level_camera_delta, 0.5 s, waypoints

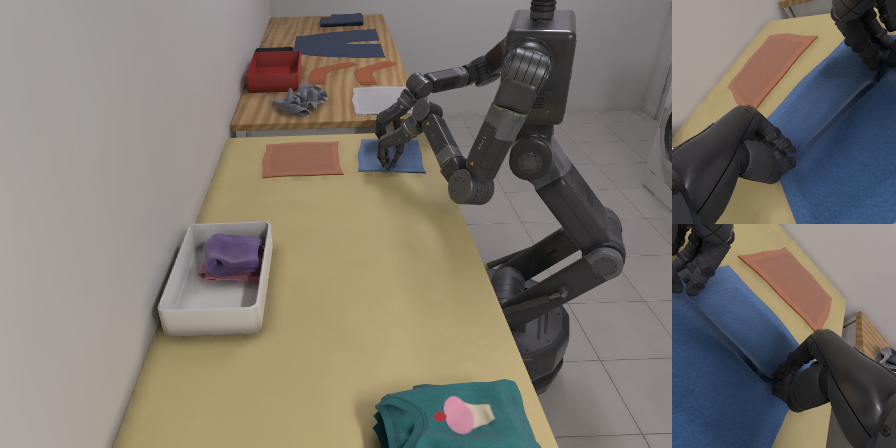R 158 805 1828, -6 100 0, -98 -6 -20, 2, tips 13 33 124, 21 49 125, 6 50 126, -13 47 122, -28 49 109. L 153 805 1651, -6 100 1, 96 6 -28, 0, tips 15 -37 125, 22 -51 126, 2 -48 124, -12 -47 121, -28 -49 109. Base. Camera 823, -1 53 85, 100 3 0

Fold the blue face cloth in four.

R500488502500501501498t506541481i497480490m499488494r500499500l500500500 L500486500500499500500t505461480i497522489m503510496r500500500l500500500 B500500500
